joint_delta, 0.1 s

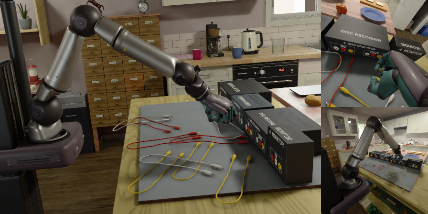R joints 16 34 8 89 19 19 -4, 673 -46 130, 8 30 -95, 96 -29 -1, 6, tips 18 31 105, 18 62 107, 7 44 73, -10 40 65, -22 39 59. Torso joints 706. Base. Camera 437 -1214 547, 2 96 -28, 100 -4 -8

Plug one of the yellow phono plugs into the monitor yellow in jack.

R571587544428529486458505t500497501i499504501m500500501r500500501l501500500 B500500500
